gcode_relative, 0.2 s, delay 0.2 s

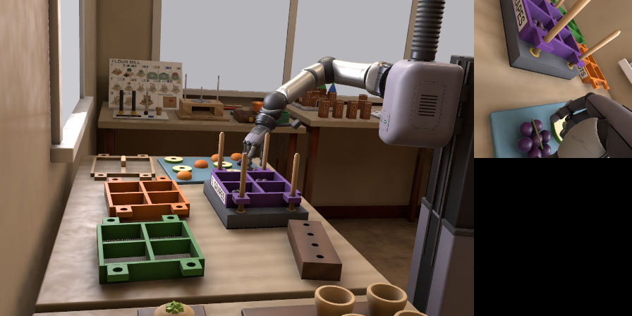R 457 -88 39, 0 1 -100, 58 82 0, 35, tips 12 7 105, 13 72 105, 5 36 62, -8 34 55. Base. Camera 475 1317 420, 3 -97 -25, -100 -4 7

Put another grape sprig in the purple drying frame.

G91 G1 X0.3 Y-0.3 Z-1.5 A0.1 B0.1 C0.1 S26.2
M100 (thumb) 0.1 2.0 0.0
M100 (index) 0.0 -4.1 0.0
